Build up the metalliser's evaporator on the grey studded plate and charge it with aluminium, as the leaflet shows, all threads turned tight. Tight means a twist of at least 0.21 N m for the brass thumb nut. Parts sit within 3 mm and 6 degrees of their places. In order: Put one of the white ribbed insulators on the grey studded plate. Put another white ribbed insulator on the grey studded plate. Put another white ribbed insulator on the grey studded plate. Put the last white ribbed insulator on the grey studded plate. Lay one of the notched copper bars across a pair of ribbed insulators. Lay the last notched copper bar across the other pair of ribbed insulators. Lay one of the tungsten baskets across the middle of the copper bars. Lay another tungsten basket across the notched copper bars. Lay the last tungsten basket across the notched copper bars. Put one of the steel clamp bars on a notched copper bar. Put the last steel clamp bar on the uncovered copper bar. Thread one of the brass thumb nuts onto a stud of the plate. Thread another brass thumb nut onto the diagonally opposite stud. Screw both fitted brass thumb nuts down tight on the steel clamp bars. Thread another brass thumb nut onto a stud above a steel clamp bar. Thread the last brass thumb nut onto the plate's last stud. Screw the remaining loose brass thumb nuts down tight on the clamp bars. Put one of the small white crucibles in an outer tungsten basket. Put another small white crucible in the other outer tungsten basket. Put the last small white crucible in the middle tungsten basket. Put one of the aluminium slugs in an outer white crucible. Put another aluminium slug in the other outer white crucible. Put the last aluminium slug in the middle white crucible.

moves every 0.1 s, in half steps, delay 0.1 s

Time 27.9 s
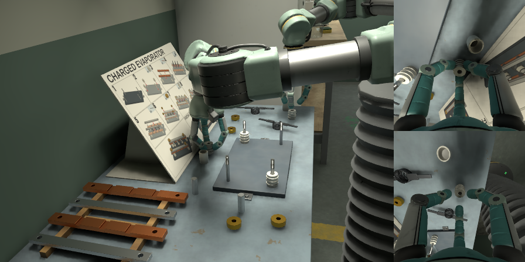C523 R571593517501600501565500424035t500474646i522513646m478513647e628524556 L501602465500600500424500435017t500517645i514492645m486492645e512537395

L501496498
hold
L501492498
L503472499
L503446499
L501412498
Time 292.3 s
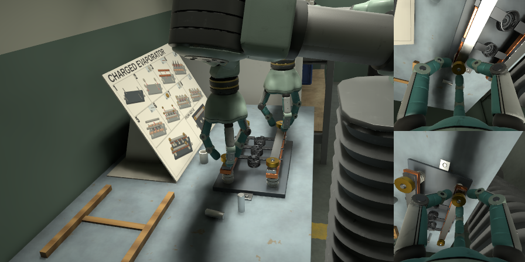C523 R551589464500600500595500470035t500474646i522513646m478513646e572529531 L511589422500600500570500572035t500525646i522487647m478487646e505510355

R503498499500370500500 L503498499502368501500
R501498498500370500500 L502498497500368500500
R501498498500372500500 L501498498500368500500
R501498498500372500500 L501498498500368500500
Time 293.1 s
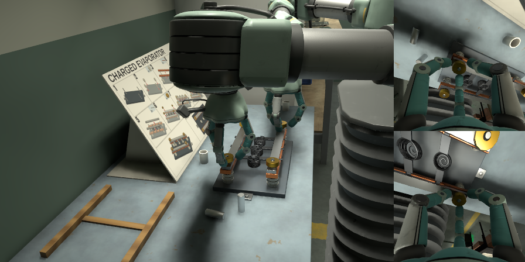C523 R551589465501600500539500592035t500474647i522513646m478513646e571518530 L511589422499600500432499573035t500525646i522487647m478487646e504517353

R501498498499370502500 L501496498501368498500
R501498498498372499500 L502498497501368498500
R501498498500372500500 L502498497500368500500
R501496498500372500500 L503498499500368500500
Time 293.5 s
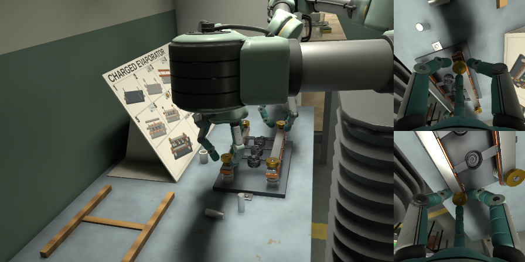C523 R551589465500600500461500592035t500474647i522513646m478513646e571512529 L511589422500600500400500501035t500525646i522487647m478487646e504523352

R501496498499370502500e498464487 L503498499500368500500
R503498499500370500500 L503498499502368501500e501546498
R503498499500370500500 L501498498500370500500
R503498499500372500500 L501498498500370500500
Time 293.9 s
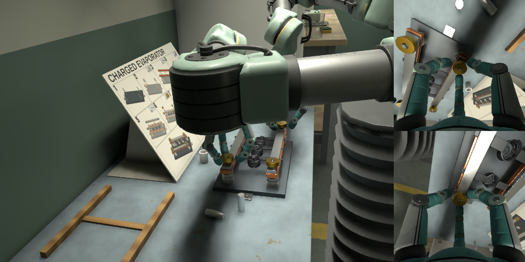C523 R551589465500600500407500537035t500474647i522513646m478513646e571506527 L511589422500600500430500428035t500525646i522487647m478487646e504530352

R501498498500372500500 L501498498500368500500
R501498498500378500500 L503498499500376500500
R501498498500414500500 L503498499502412501500
hold
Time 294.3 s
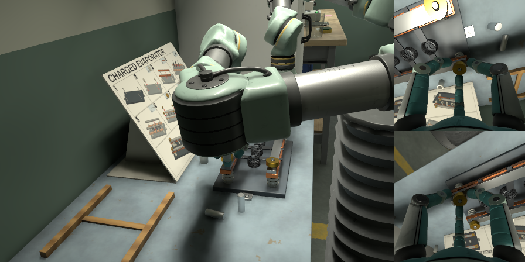C523 R551589465500600500407500462035t500474647i522513646m478513646e570501525 L511589422500600500501500400035t500525646i522487647m478487646e504537353

hold
hold
R503496499500500500500 L503496499500500500500
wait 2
R502498497500514500500t500505500i497498501m502498501 L501500498498516499500t500497500i496502500m503502500
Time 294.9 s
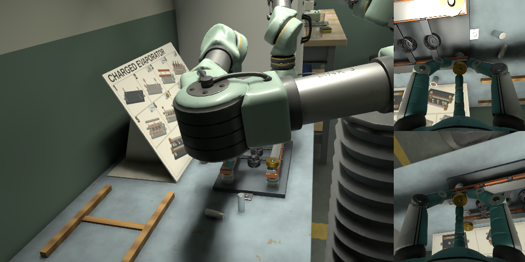C523 R551589465500600500412500452035t500474647i522513646m478513646e570500525 L511589422499600500512500401035t500525646i522487647m478487646e504539353

R502500497502534501500t500506500m503498501 L499502497499534497500t500496500
R501500498502570501500i496498500m504498500 L498502499499570497500t500496500i496502500m503502500
R501500498500600500500t500503499i497498499m503498499 L501500498500602500500t500496500i497502500m503502500
R503498499500622500500t500508497i490494496m510494496 L501496498502624501500t500496499i494504498m506503498
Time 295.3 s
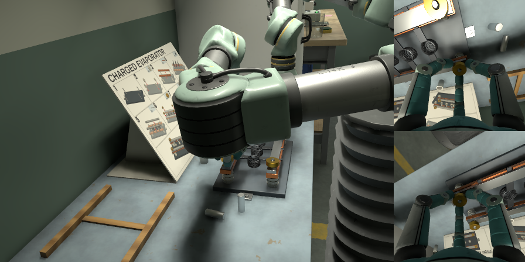C523 R551589464500600500403500477027t500479647i519511647m481511647e570501525 L511590422501600500485500401028t500522646i519489647m481489646e504537352

R503498499500628500500t500510496i487493494m512492494 L503496499502632501500t500489495i485509492m514508493
R503498499500630500500t500511496i486493494m513492494 L503496499500632500500t500483491i478513486m521512487
R503498499500630500500t500510496i487494494m511493495 L503496499500632500500t500485492i481511488m519510489
R503496499502630501500t500508496i489494494m509493495 L503496499500632500500t500486493i483511489m518509490
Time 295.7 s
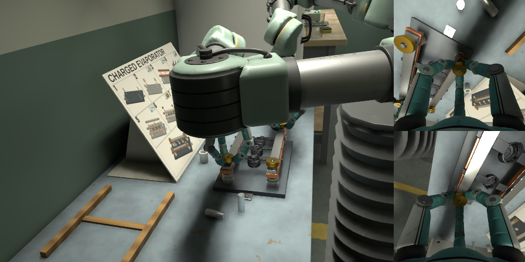C523 R551589464501600500415501552023t500481646i518510646m483510646e570507527 L511590422500600500419500442022t500519645i516490645m483491645e504530352

R503496499502628501500t500507497i490495496m508494496 L502496501500632500500i482511489m519509489
R503498499502628501500t500506497i491496496m507495497 L503494499502632501500t500485493i482512489m520510489
R503498499499630502500m506495497e502528504 L503494499502632501500
R503498499499630502500i491497496 L503494499502634501500i481512488
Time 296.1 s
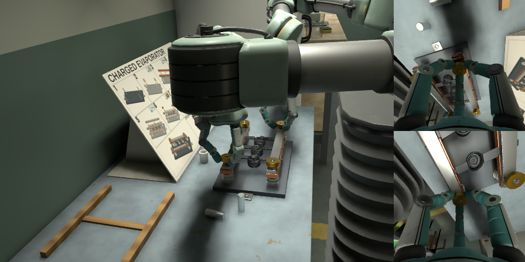C523 R551589464500600500477500597024t500480646i518509646m483510646e571512529 L511590422500600500402500519022t500519645i516490645m483491645e504524353

R503496499500630500500t500507497m507495496 L503494499500634500500
R503496499500628500500t500508497i490496496m508495496 L503494499500634500500
R503498499500630500500t500509496i489495495m509494495 L503496499500632500500
R503496499502630501500 L503494499500632500500
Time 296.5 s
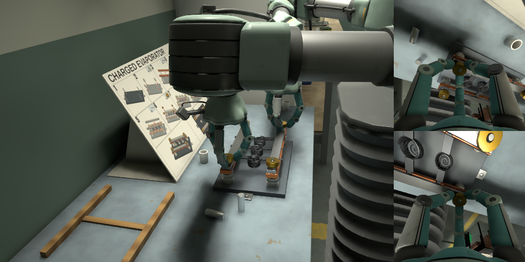C523 R551589464500600500553500585024t500480646i518510646m483510646e571518530 L511590422500600500446500584022t500519646i516490645m483491645e504518353

R503496499500630500500 L503494499500632500500i482512489m519510489
R503496499500628500500i489495495 L503494499500632500500
R503496499500628500500t500510496m510494495 L503494499502632501500
R504496500502630501500 L503494499502632501500
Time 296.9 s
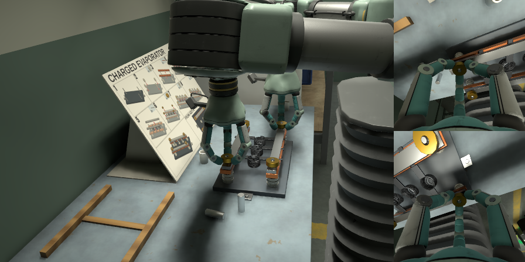C523 R550589464500600500598500522024t500480646i517510646m482510646e572524531 L511590422500600500524500597022t500519645i516491645m483491645e505513354

R503496499502630501500 L503494499500634500500
R504496498500630500500 L503494499500634500500
R504496498500628500500 L503494499500634500500t500486493m518509490
R504496498500628500500 L503494499500632500500
